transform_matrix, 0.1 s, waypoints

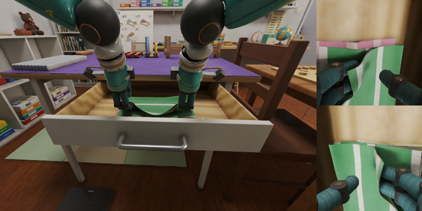R 565 -55 731, 50 0 -86, -86 0 -50, 25, tips 0 -22 145, 12 21 146, -12 21 147. L 567 125 729, 50 1 -87, 87 1 50, 24, tips 0 21 145, 12 -20 147, -12 -20 147. Base. Head 3 29. Camera 184 5 917, 88 4 -48, 5 -100 0
right matrix: 0.006 -0.864 0.504 0.565 -1.000 -0.005 0.004 -0.055 -0.001 -0.504 -0.864 0.731; gripper: 0.025; thumb: 0.000 -0.022 0.145; index: 0.012 0.021 0.146; middle: -0.012 0.021 0.147
left matrix: -0.016 0.868 0.497 0.567 1.000 0.013 0.010 0.125 0.002 0.497 -0.868 0.729; gripper: 0.024; thumb: 0.000 0.021 0.145; index: 0.012 -0.020 0.147; middle: -0.012 -0.020 0.147
base: 0.000 0.000 0.000
head: 0.050 0.500

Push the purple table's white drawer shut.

right matrix: 0.006 -0.867 0.499 0.566 -1.000 -0.005 0.004 -0.055 -0.001 -0.499 -0.867 0.732; index: 0.012 0.020 0.146
left matrix: -0.016 0.873 0.488 0.568 1.000 0.009 0.017 0.124 0.010 0.488 -0.873 0.728; gripper: 0.025
head: 0.050 0.498
